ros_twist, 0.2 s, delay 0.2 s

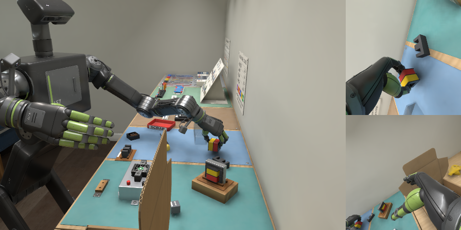R 476 -307 335, 43 80 -41, 90 -42 11, 96, tips 15 -12 123, 21 106 124, 4 106 125, -13 107 122, -28 104 102. L 611 292 57, -1 53 -85, -100 4 3, 37, tips 15 -20 124, 24 -70 125, 6 -73 125, -11 -42 56, -22 -42 51. Base. Camera 853 -764 551, -36 87 -33, 92 38 0

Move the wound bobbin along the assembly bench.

right_twist: {linear: {x: 0.000, y: 0.000, z: 0.000}, angular: {x: 0.00, y: 0.00, z: 0.00}}
right_gripper: {position: 0.096}
right_thumb: {thumb_x: 0.000, thumb_y: 0.000, thumb_z: 0.000}
right_index: {index_x: 0.000, index_y: 0.000, index_z: 0.000}
right_middle: {middle_x: 0.000, middle_y: 0.000, middle_z: 0.000}
right_ring: {ring_x: 0.000, ring_y: 0.000, ring_z: 0.000}
right_little: {little_x: 0.000, little_y: 0.000, little_z: 0.000}
left_twist: {linear: {x: 0.000, y: -0.002, z: -0.010}, angular: {x: 0.11, y: 0.05, z: 0.02}}
left_gripper: {position: 0.022}
left_thumb: {thumb_x: 0.000, thumb_y: 0.000, thumb_z: 0.000}
left_index: {index_x: 0.000, index_y: 0.000, index_z: 0.000}
left_middle: {middle_x: 0.000, middle_y: 0.000, middle_z: 0.000}
left_ring: {ring_x: 0.000, ring_y: 0.000, ring_z: 0.000}
left_little: {little_x: 0.000, little_y: 0.000, little_z: 0.000}
cmd_vel: {linear: {x: 0.000, y: 0.000}, angular: {z: 0.00}}
